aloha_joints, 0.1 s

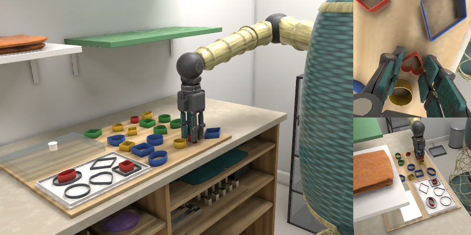R joints 98 51 76 127 -90 -81 3, 577 -153 42, 0 0 -100, -96 30 0, 33. Torso joints 564. Camera 47 834 469, 49 -82 -31, -86 -50 -4
[1.715, 0.884, 1.318, 2.214, -1.578, -1.408, 0.049, 0.30, 0.564]

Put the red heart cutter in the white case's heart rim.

[1.742, 0.882, 1.348, 2.214, -1.534, -1.438, 0.060, 0.26, 0.562]
